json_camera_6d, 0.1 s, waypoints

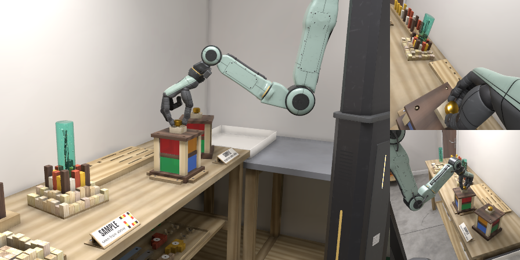R -67 -35 1491, -1 98 21, -100 -2 5, 24, tips 19 28 149, 31 71 151, 8 70 150, -14 51 67. Base. Camera 467, 1 -98 -21
{"arm": {"position": [-0.067, -0.035, 1.491], "rotation": [-0.057, 0.211, -0.976, -0.998, -0.018, 0.054], "gripper": 0.024, "thumb": [0.019, 0.028, 0.149], "index": [0.031, 0.071, 0.151], "middle": [0.008, 0.070, 0.150], "ring": [-0.014, 0.051, 0.067]}, "base": [0.000, 0.000, 0.000]}

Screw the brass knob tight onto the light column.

{"arm": {"position": [-0.066, -0.034, 1.493], "rotation": [-0.346, 0.195, -0.918, -0.938, -0.080, 0.337], "gripper": 0.009, "thumb": [0.021, 0.039, 0.147], "index": [0.029, 0.063, 0.149], "middle": [0.008, 0.066, 0.148], "ring": [-0.014, 0.051, 0.067]}, "base": [-0.001, 0.000, 0.000]}
